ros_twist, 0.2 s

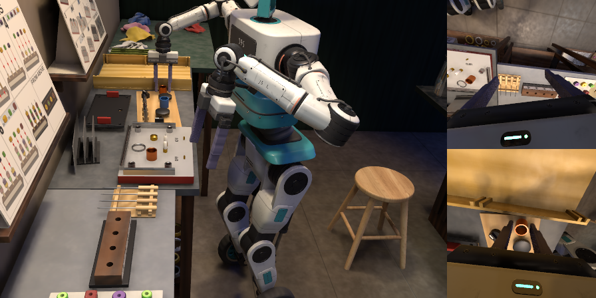R 286 -490 29, 5 17 -98, -96 29 0, 46. L 397 350 212, 21 0 -98, 0 100 0, 128. Base. Camera 746 1279 806, -35 -79 -51, -93 37 7

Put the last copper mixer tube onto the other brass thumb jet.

right_twist: {linear: {x: 0.001, y: 0.001, z: -0.002}, angular: {x: 0.00, y: 0.00, z: 0.00}}
right_gripper: {position: 0.006}
left_twist: {linear: {x: 0.000, y: 0.000, z: 0.000}, angular: {x: 0.00, y: 0.00, z: 0.00}}
left_gripper: {position: 0.128}
cmd_vel: {linear: {x: 0.000, y: 0.000}, angular: {z: 0.00}}
